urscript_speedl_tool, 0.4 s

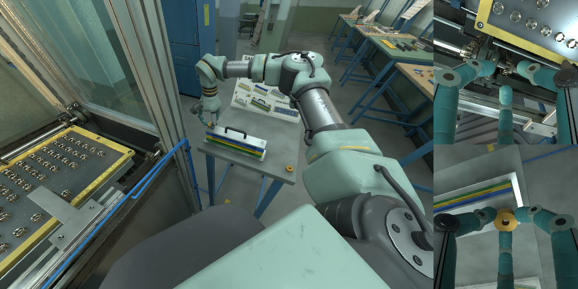R -26 426 525, 1 100 0, -32 0 95, 24, tips 0 -21 146, 18 10 146, -17 9 146. L -565 307 -3, 0 100 0, -47 0 88, 32, tips 0 24 147, 21 -12 147, -20 -12 147. Base. Head -27 47. Camera 532, 0 73 68, 100 0 0

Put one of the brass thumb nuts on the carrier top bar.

speedl(in_tool([0.001, -0.001, 0.002, 0.00, 0.01, 0.13]), a=5) # right
rq_move(238) # right
set_thumb([0.000, 0.000, 0.000]) # right
set_index([0.000, 0.000, 0.000]) # right
set_middle([0.000, 0.000, 0.000]) # right
speedl(in_tool([0.000, 0.000, 0.000, 0.00, 0.00, 0.00]), a=5) # left
rq_move(199) # left
set_thumb([0.000, 0.000, 0.000]) # left
set_index([0.000, 0.000, 0.000]) # left
set_middle([0.000, 0.000, 0.000]) # left
set_base([0.000, 0.000, 0.000])
set_head([0.00, 0.00])
